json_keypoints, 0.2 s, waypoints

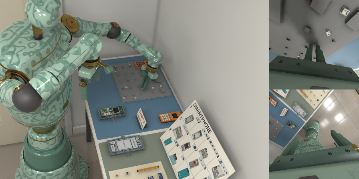R 348 -138 510, 0 0 -100, 0 -100 0, 110. L 428 457 24, -19 -23 -96, 78 -63 0, 12. Base. Camera 761 -1052 1465, -18 70 -69, 95 31 7
{"right": {"points": [348.2, -137.5, 629.7, 347.5, -72.8, 509.5, 347.7, -202.8, 509.8]}, "left": {"points": [450.4, 484.7, 138.5, 440.6, 447.1, 23.9, 415.6, 467.3, 23.9]}, "base": [0.0, 0.0, 0.000]}

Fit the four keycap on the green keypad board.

{"right": {"points": [347.3, -137.1, 629.7, 347.1, -72.0, 509.7, 347.1, -202.0, 509.7]}, "left": {"points": [449.9, 483.7, 135.7, 439.8, 445.9, 21.1, 415.1, 466.5, 21.0]}, "base": [0.1, 0.3, 0.000]}
